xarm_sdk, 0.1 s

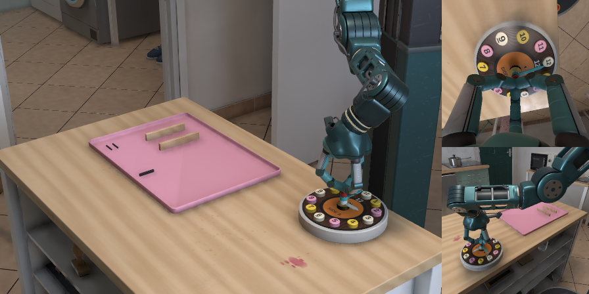R 202 458 73, 0 0 -100, -92 39 0, 0, tips 0 -7 136, 6 4 136, -7 4 137. Base. Camera 684 1746 860, -15 -88 -45, -98 18 -2
arm.set_servo_cartesian([201.6, 457.9, 72.7, -179.9, 0.0, -113.1])
arm.set_gripper_position(0)
arm.move_thumb(0.0, -6.7, 136.5)
arm.move_index(6.4, 3.7, 136.4)
arm.move_middle(-7.0, 4.1, 137.1)
base.move(0.0, 0.0, 0.0)

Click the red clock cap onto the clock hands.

arm.set_servo_cartesian([201.4, 458.6, 74.5, -179.9, 0.0, -113.1])
arm.move_thumb(0.0, -1.4, 133.0)
arm.move_index(-1.0, -0.7, 131.0)
arm.move_middle(0.4, 0.1, 131.2)
